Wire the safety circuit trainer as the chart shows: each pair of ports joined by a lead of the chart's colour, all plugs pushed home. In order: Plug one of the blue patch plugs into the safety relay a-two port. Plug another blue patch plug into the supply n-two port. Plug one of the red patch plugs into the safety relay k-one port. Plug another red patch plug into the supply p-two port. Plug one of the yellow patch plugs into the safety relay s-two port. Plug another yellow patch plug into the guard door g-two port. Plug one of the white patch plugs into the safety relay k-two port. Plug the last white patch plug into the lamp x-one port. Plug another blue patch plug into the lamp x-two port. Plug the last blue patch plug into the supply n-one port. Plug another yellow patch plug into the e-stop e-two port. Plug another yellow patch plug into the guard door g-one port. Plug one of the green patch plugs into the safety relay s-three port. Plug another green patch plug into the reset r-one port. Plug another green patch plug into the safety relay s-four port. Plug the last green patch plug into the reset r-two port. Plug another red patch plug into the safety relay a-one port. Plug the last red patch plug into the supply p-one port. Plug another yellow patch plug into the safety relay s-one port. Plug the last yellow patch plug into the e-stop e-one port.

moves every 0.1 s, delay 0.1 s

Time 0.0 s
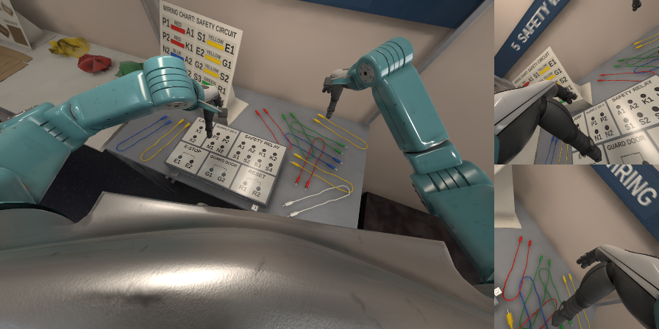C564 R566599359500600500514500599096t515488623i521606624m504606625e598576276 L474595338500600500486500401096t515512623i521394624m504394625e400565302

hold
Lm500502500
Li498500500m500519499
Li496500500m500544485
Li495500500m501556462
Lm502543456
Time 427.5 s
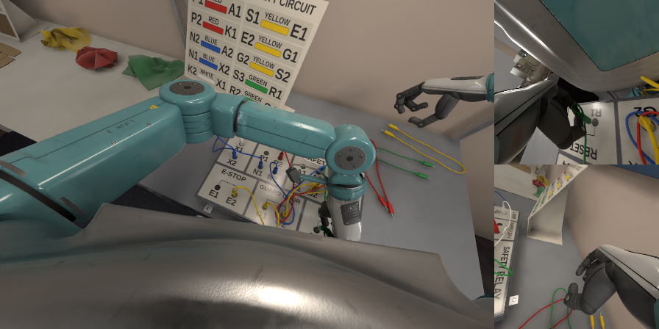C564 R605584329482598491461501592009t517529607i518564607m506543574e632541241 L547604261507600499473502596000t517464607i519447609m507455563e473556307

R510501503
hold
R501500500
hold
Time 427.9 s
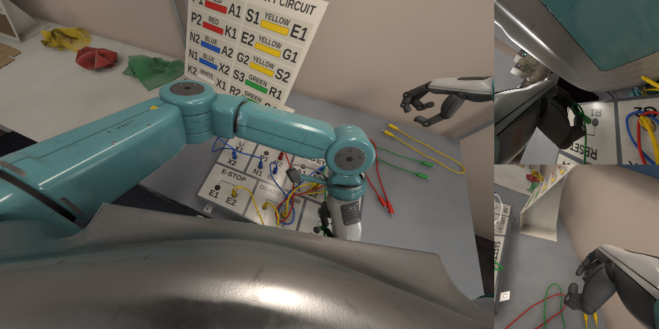C564 R609585330483598493463500593009t517529607i518564607m506543574e632540240 L547605261507600500473502596000t517464607i519447609m507455563e473556307

hold
L500502500498500503500
L499504499497500505500
L500505499
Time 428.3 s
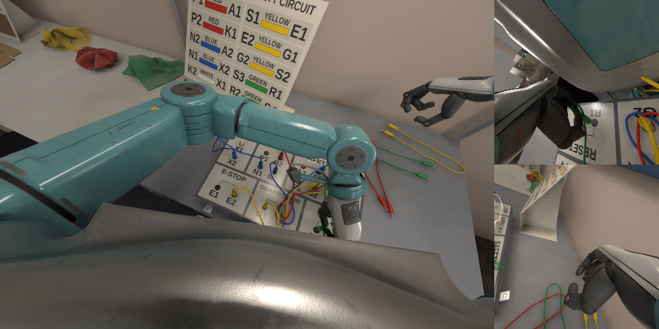C564 R609585330483598493463500593009t517529607i518564607m506543574e632540241 L547605261505600498473503596000t517464607i519447609m507455563e473557307

L500505500499500501500
L500505500
L500504500
L500503500
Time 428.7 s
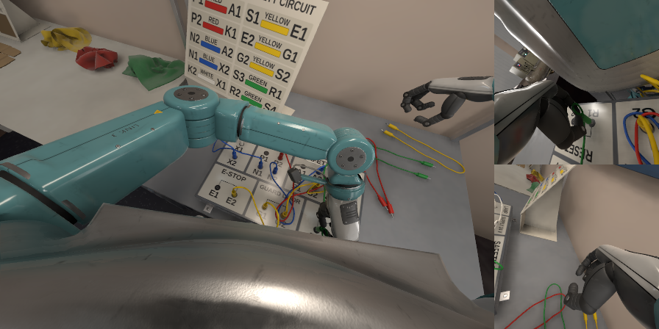C564 R609585330483598493463500593009t517529607i518564607m506543574e632540241 L546607260503600496473504596000t517464607i519447609m507455563e474558306

Le499506498
hold
hold
L500503500501500501500t502487493i502512492
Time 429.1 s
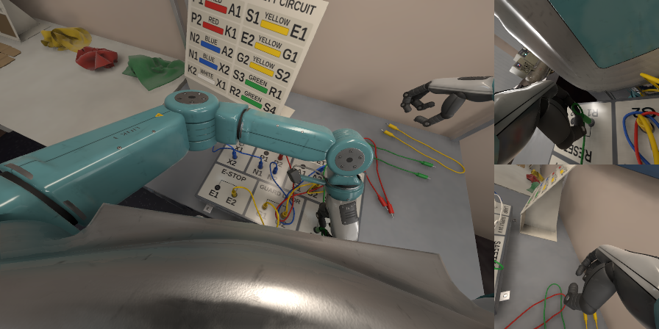C564 R609585330483598493463500593009t517529607i518564607m506543574e632540241 L546608260503600496473504596000t517464607i519447609m507455563e474560305

L499506501501500502500t502485491i502514490
L499508501501500502500i503514490
L499510501e501509496
L500511501501500501500t503484491e500513494
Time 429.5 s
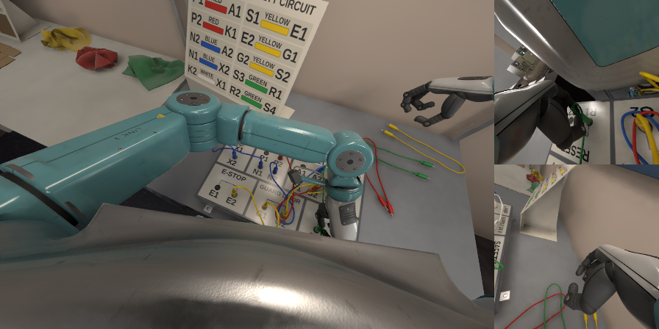C564 R609585330483598493463500593009t517529607i518564607m506543574e632540241 L546609260501600497473503596000t517464606i519447608m507455563e474560305

L500514502e499513494
L499516502
L498517502
hold
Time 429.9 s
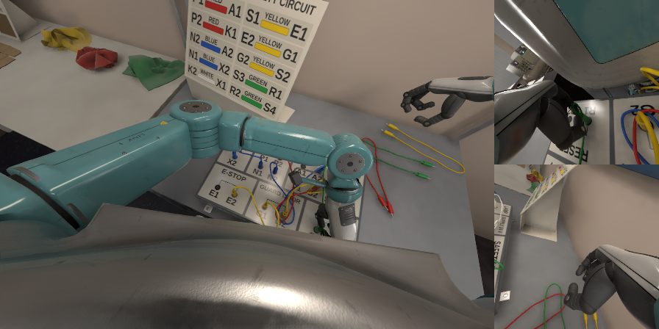C564 R609585330483598493463500593009t517529607i518564607m506543574e632540241 L547611261501600497473503596000t517464606i519446607m507455563e475563303

hold
L498507501t503485493i503514492
R500500501 L498501501t501493498i501505497m500500502
L498498501t499508502i498488501m500501503
L498495501t498519502i497477501m500501509
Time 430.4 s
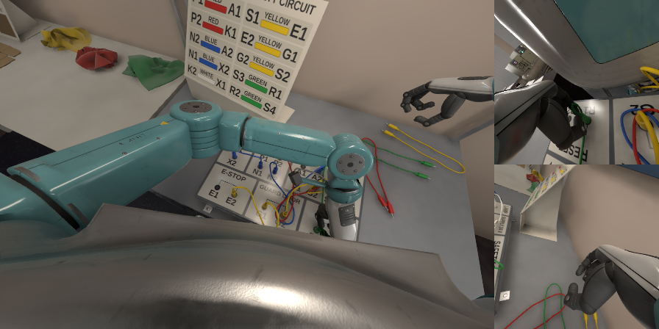C564 R609585330483598493463500593009t517529607i518564607m506543574e632540241 L546611261500600498473502596000t517464606i519446608m507455564e475563303

L498486500t498521503i497477502m500501506
L499479501t499514502i497478500m499500506
L495472505500496500500t500507500m499500504
L489468509500491501500i500497499e485484515
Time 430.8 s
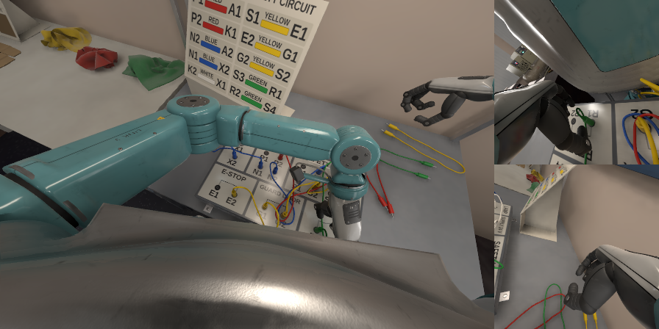C564 R609585330483598493463500593009t517529607i518564607m506543574e632540241 L546604261500600498472502596030t515483609i515420609m506456571e474561304

L480469516500486501500i500503500m500500502e472475523
L472474522499483501500e461475524
L467480526499482501500
L465484527499482502500
